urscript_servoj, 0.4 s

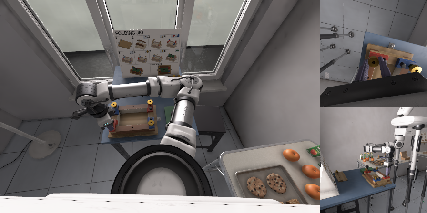R joints 22 81 -88 131 -96 97 165, 504 249 95, 0 1 -100, 84 54 1, 29. Torso joints 630. Base. Head 1 55. Camera 242 2 631, 58 1 -82, 2 -100 0
servoj([0.3924, 1.4065, -1.5350, 2.2902, -1.6763, 1.6997, 2.8840])
rq_move(187)
set_torso([0.630])
set_base([0.000, 0.000, 0.0000])
set_head([0.0223, 0.9578])

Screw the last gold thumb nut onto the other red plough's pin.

servoj([0.3930, 1.4151, -1.5393, 2.2897, -1.6804, 1.6928, 2.7772])
rq_move(153)
set_base([0.000, 0.000, 0.0001])
